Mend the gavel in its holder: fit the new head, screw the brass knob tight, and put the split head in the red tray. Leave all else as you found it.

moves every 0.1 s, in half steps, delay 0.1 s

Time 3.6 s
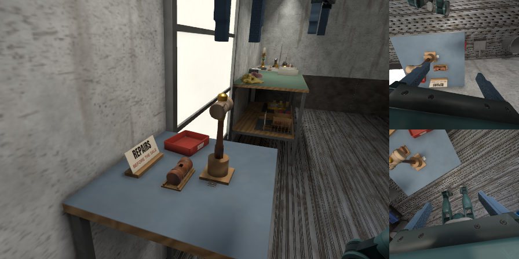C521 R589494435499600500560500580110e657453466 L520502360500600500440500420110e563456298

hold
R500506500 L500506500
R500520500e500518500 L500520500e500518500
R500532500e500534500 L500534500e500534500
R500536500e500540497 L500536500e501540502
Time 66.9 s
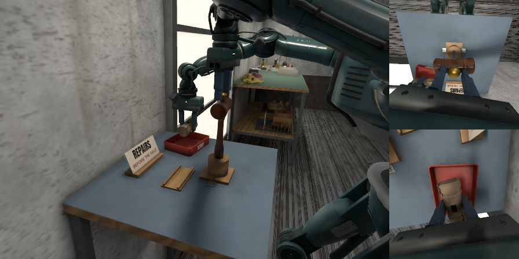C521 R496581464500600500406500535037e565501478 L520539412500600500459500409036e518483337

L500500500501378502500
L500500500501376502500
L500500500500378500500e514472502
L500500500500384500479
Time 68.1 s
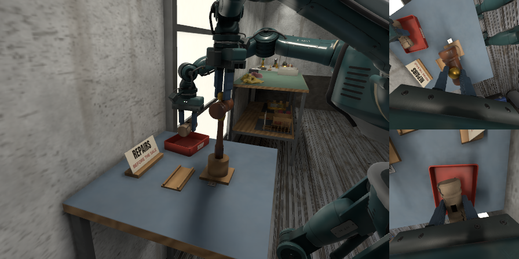C521 R496581464500600500406500535037e565501478 L520539412500600500543500410027e521477337

L500500500499624498500e487526500
L500500500499622498500
L500500500498624501500e491520502
L500500500498624501500
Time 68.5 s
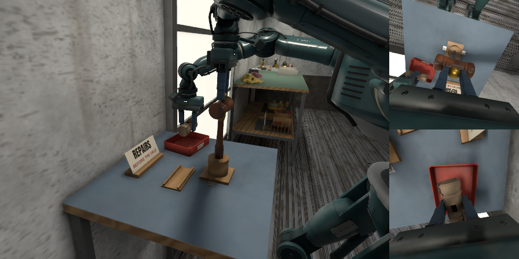C521 R496580464500600500406500535037e565501478 L520539412501600500457501410027e518482337

L499500498498624501500
L499500498498622501500e494518502
L499500498498624501500
L500500500498624501500
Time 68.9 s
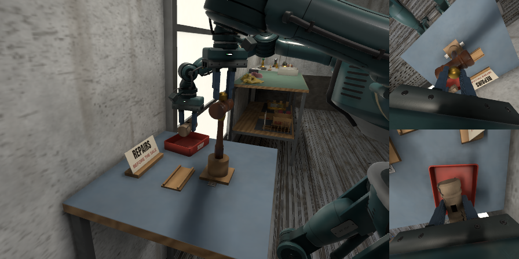C521 R496581464500600500406500535037e565501478 L520539412501600501402501478027e516487337

L498500501498624501500e497514505
L498500501498624501500
L499500498500622500500
L500500500500622500500e497512502
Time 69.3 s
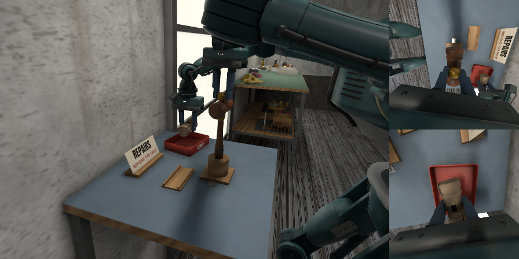C521 R496581464500600500406500535037e565501478 L520539412501600500422501563027e515491338

L500500500500624500500
L500500500500622500500
L500500500500624500500e497516502
L500500500500624500500
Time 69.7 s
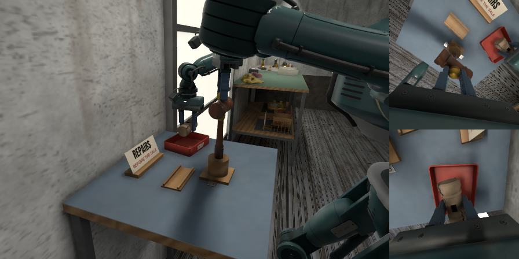C521 R496581464500600500406500535037e565501478 L520539412501600500500500600027e514495338

L500500500500624500500
L500500500498614501500e498510504
L500500500498572501500
L500500500498528501500
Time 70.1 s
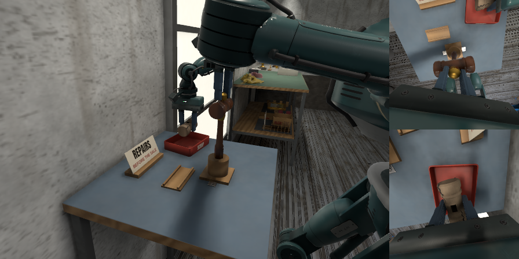C521 R496580464500600500406500535037e565501478 L520539412500600500575499567027e514498338

hold
hold
L499500498500450500510
L499500498500400500500e503484498
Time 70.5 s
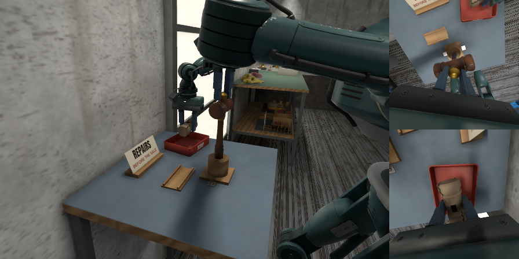C521 R496581464500600500406500535037e565501478 L520539412500600500576500565027e514498339

L500500500500380500500
L500498500500378500500
L500498500500376500500
L500500500500376500500e504480499
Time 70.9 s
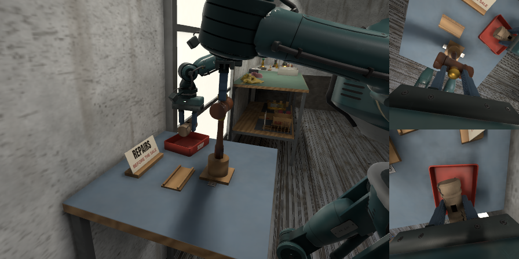C521 R496581464500600500406500535037e565501478 L520539412501600500499500600037e514495338

L500500500500378500500
L500500500500378500500
L500500500500378500500e504482499
L500500500500376500500
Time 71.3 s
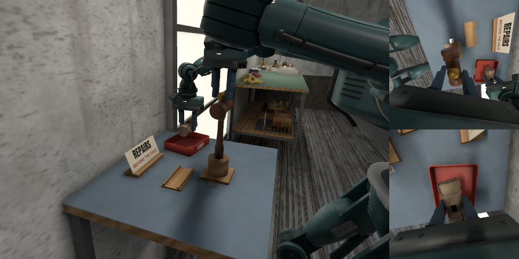C521 R496581464500600500406500535037e565501478 L520539412501600500421500561037e515492337

L500500500500376500500
L502500499500378500500e506480498
L500500500500378500500
L500498500501376502500
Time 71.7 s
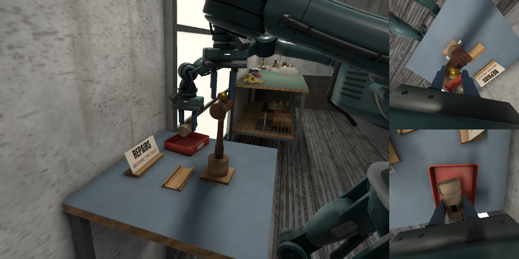C521 R496581464500600500406500535037e565501478 L520539412500600500403500477037e516488337

L500500500501376502500e509476498
L500500500500378500500
L500500500500378500500
L500500500500376500500e511474501
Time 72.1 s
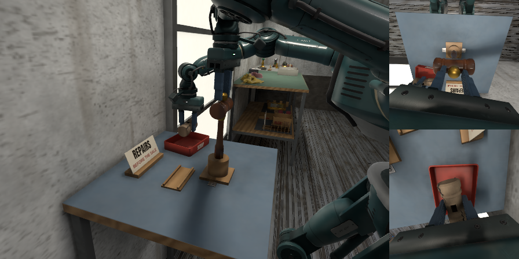C521 R496581464500600500406500535037e565501478 L520539412500600500458500409037e518483337

L500500500500376500500
L500498500501376502500
L500500500501378502500e513474500
L502500499501384502478
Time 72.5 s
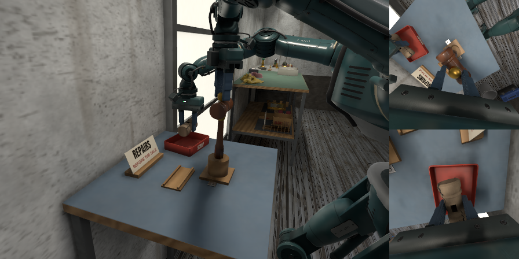C521 R496581464500600500406500535037e565501478 L520539412500600500545500411037e520479337

L500500500500426500500
L500500500502472499500
hold
L500500500500500500500
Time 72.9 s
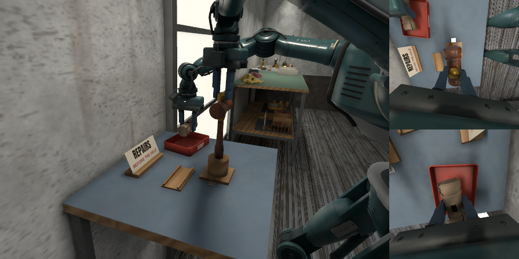C521 R496581464500600500406500535037e565501478 L520539412500600500579500439027e522475337

hold
L500500500500508500500
L500500500500550500500e496506498
L500500500500596500500
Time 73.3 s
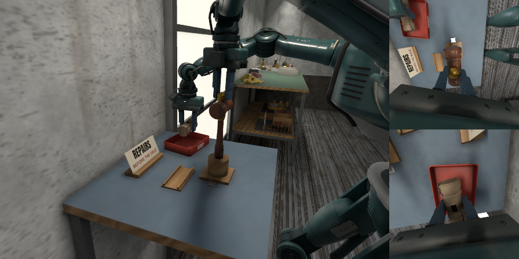C521 R496581464500600500406500535037e565501478 L520539412500600500575500434026e521475337

L500500500500620500500
L500500500500624500500e489526499
L500500500499624498500
L500500500499622498500
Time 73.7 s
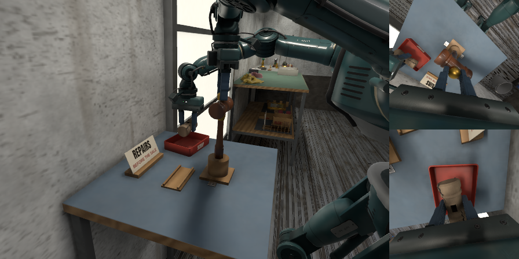C521 R496581464500600500406500535037e565501478 L520539412500600500499500400026e519480337

L500500500498622501500e491520502
L500500500498622501500
L500500500498624501500e494518502
L499500498500624500500
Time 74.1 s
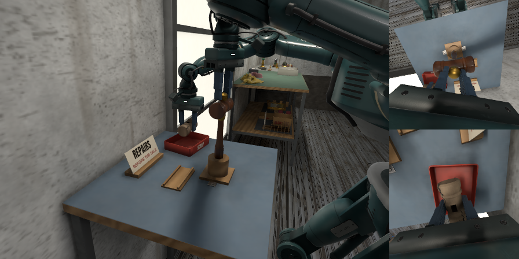C521 R496580464500600500406500535037e565501478 L520539412500600500422500438026e517485337

L499498498500622500500e494516502
L500498500498624501500
L500498500498624501500
L498498501500624500500e497514502
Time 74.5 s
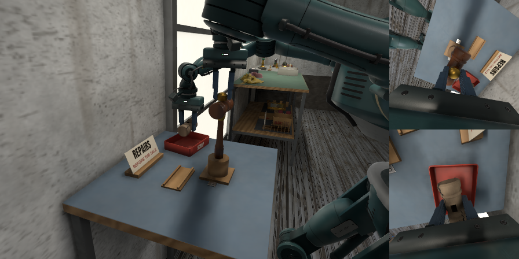C521 R496580464500600500406500535037e565501478 L520539412500600500403500523026e516489337

L500500500500624500500
L500498500500622500500
L500498500500622500500e497514502
L500498500500622500500
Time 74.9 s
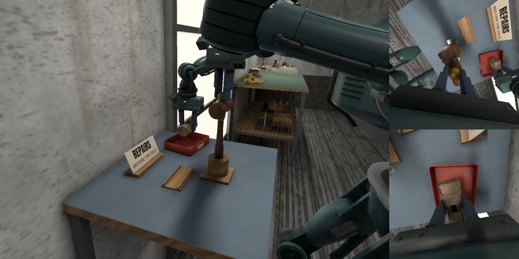C521 R496581464500600500406500535037e565501478 L520539412501600500457500590026e515493338

L500498500500624500500
L500498500498624501500e497514502
L500498500498622501500
L500500500498622501500e498508501
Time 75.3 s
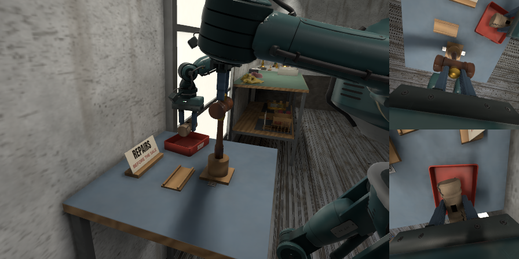C521 R496580464500600500406500535037e565501478 L520539412500600500544499590026e514497338

L499500498498624501500
L499500498498616501500
L500500500498574501500
L500498500498528501500
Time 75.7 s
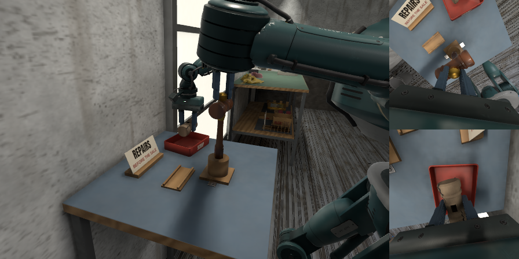C521 R496581464500600500406500535037e565501478 L520539412501600500596499527026e513499339

hold
hold
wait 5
L500496500500450500510e502486496
L500496500501400502500
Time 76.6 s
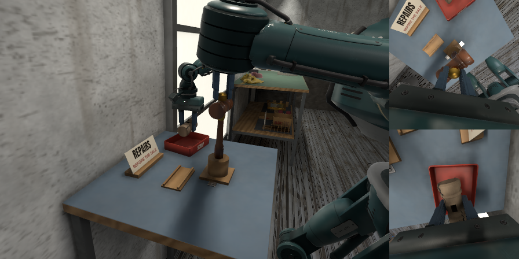C521 R496581464500600500406500535037e565501478 L520539412501600500597499522026e513500339

L500498500501380502500
L500502500500378500500e502490496
L500502500500378500500
L500500500500376500500e503484498
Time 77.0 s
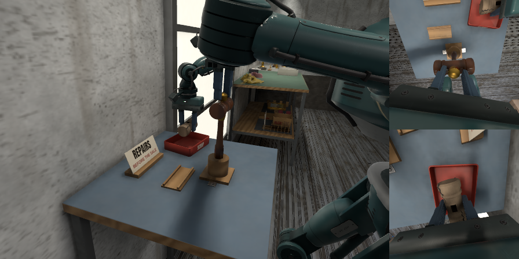C521 R496581464500600500406500535037e565501478 L520539412500600500553500585036e514497338

L500500500500376500500
L500498500500376500500e503484495
L502500499500376500500
L500500500500378500500e505480496
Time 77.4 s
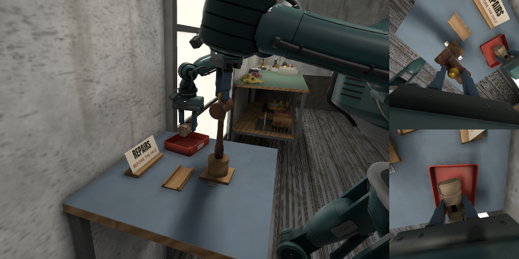C521 R496581464500600500406500535037e565501478 L520539412500600500466500594036e515494338

L500500500500378500500
L500500500500378500500
L500500500501378502500e506482498
L500500500501376502500
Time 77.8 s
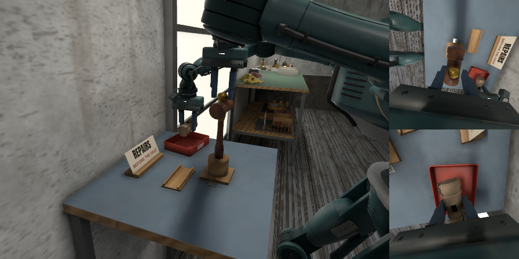C521 R496581464500600500406500535037e565501478 L520539412500600500405500532036e515490337

L500498500500376500500e508478497
L500500500500376500500
L500500500500378500500
L502500499500378500500e509476498
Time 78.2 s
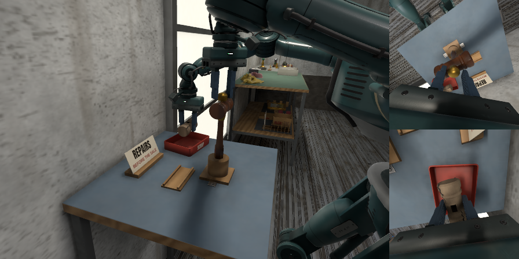C521 R496581464500600500406500535037e565501478 L520539412500600500416500445036e517486337

L500498500501376502500
L500500500501376502500
L500500500502376499500e512474499
L500500500500378500500
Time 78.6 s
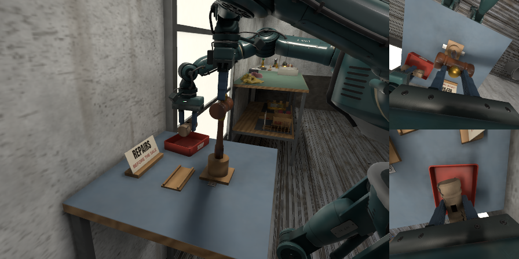C521 R496580464500600500406500535037e565501478 L520539412500600500491500400036e519481337

L500498500501378502500
L502500499501386502479
L499500498500426500500e510480500
L500500500500472500500
